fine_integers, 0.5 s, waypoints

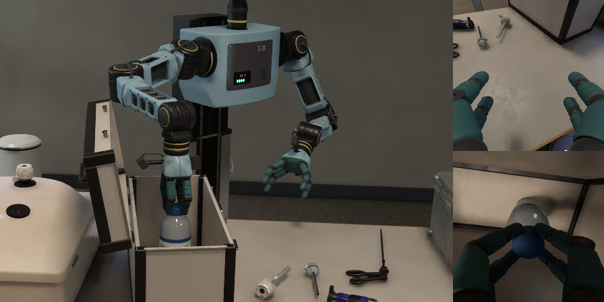R 449 -580 194, 0 0 -100, -88 47 0, 12, tips 19 -14 130, 19 14 130, -19 18 130, -19 -18 130. L 390 -120 128, 32 -80 -51, -93 -37 0, 97, tips 19 57 131, 19 -57 131, -19 -57 131, -19 57 131. Camera 1713 -1666 824, -68 67 -28, 69 72 4
44947,-57983,19433,-16206,26879,-43,1197,1911,-1378,12954,1857,1439,12998,-1857,1811,13026,-1857,-1753,13024,38953,-12024,12778,19315,-13035,10982,9744,1891,5683,13101,1857,-5680,13104,-1857,-5655,13103,-1857,5676,13087

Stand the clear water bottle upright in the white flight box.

44993,-57899,18225,-16231,26836,-47,6,1719,1143,11628,2157,-2663,9897,-1557,-2590,9825,-1557,2545,9826,38886,-11977,12813,19303,-13038,10992,9732,1847,5728,13090,1857,-5676,13101,-1857,-5647,13101,-1857,5761,13067
